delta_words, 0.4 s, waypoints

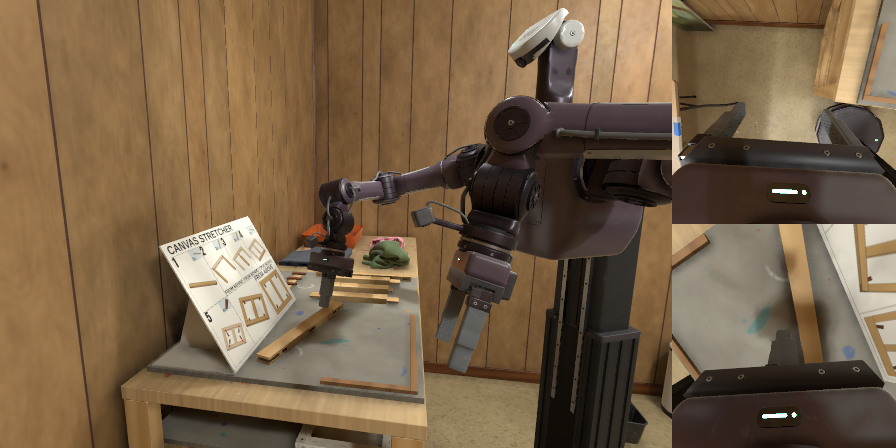R -30 352 896, -17 95 -25, -82 0 57, 0. L 147 232 447, -32 94 -14, 16 19 97, 110. Base. Camera 444, 0 17 99, 100 0 0

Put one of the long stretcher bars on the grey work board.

R left 35 down 21 away 20 ccw 6 open 40 L right 0 B500500500
